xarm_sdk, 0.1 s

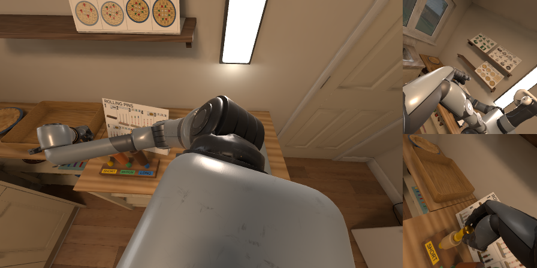R 680 -239 267, 0 0 -100, 68 -73 0, 18, tips 16 29 123, 25 63 125, 6 62 124, -14 43 56. L 169 295 835, -27 -93 -24, -96 28 -1, 96, tips 17 13 122, 29 -106 123, 6 -107 125, -18 -107 121. Base. Head -71 54. Camera 74 -69 835, 19 -56 -81, -95 -32 0
right.set_servo_cartesian([680.4, -239.2, 267.1, 179.9, 0.1, 43.0])
right.set_gripper_position(156)
right.move_thumb(16.2, 28.8, 123.1)
right.move_index(25.0, 63.5, 124.7)
right.move_middle(5.6, 62.4, 124.3)
right.move_ring(-13.5, 42.7, 56.2)
left.set_servo_cartesian([168.9, 295.0, 834.8, -178.4, -76.1, -107.7])
left.set_gripper_position(850)
left.move_thumb(16.9, 12.7, 121.9)
left.move_index(29.1, -106.0, 123.5)
left.move_middle(5.6, -106.9, 124.6)
left.move_ring(-18.0, -107.0, 121.0)
base.move(0.0, 0.0, 0.0)
head.move(-71.4, 54.0)

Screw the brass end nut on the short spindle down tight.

right.set_servo_cartesian([680.4, -239.3, 267.0, 179.7, 0.3, 41.3])
right.set_gripper_position(23)
right.move_thumb(22.3, 57.8, 112.1)
right.move_index(24.0, 47.5, 118.7)
right.move_middle(5.6, 47.3, 117.3)
right.move_ring(-13.4, 42.4, 56.5)
left.set_servo_cartesian([168.8, 294.7, 834.9, -178.4, -76.0, -107.8])
left.move_thumb(16.8, 12.6, 122.0)
base.move(0.0, -0.1, 0.0)
head.move(-71.3, 53.9)
